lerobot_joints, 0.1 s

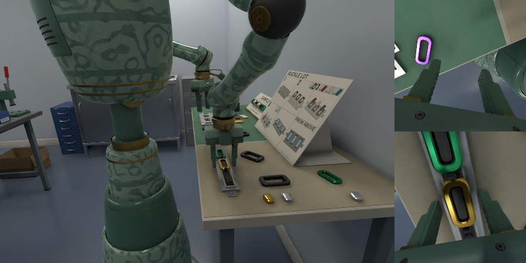R joints 15 54 -82 104 43 -64 37, 174 -275 825, 0 0 -100, 77 -64 0, 52. L joints 55 9 -96 81 82 -89 27, 351 -5 933, 0 0 -100, -98 -20 0, 52. Torso joints 538. Base. Camera -308 -702 1156, 62 71 -33, 74 -67 -5
{"right_j1.pos": 15.4, "right_j2.pos": 53.9, "right_j3.pos": -81.7, "right_j4.pos": 104.4, "right_j5.pos": 43.1, "right_j6.pos": -64.4, "right_j7.pos": 36.7, "right_grip.pos": 47, "left_j1.pos": 55.1, "left_j2.pos": 8.7, "left_j3.pos": -96.4, "left_j4.pos": 81.4, "left_j5.pos": 81.7, "left_j6.pos": -88.7, "left_j7.pos": 27.1, "left_grip.pos": 47, "t1.pos": 538.3, "forward.pos": 0.0, "left.pos": 0.0, "turn_left.pos": 0.0}

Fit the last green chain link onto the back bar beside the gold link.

{"right_j1.pos": 15.5, "right_j2.pos": 54.8, "right_j3.pos": -81.5, "right_j4.pos": 106.3, "right_j5.pos": 43.5, "right_j6.pos": -65.7, "right_j7.pos": 37.4, "right_grip.pos": 47, "left_j1.pos": 55.1, "left_j2.pos": 8.7, "left_j3.pos": -96.4, "left_j4.pos": 81.4, "left_j5.pos": 81.7, "left_j6.pos": -88.7, "left_j7.pos": 27.0, "left_grip.pos": 47, "t1.pos": 538.3, "forward.pos": 0.0, "left.pos": -0.1, "turn_left.pos": 0.0}
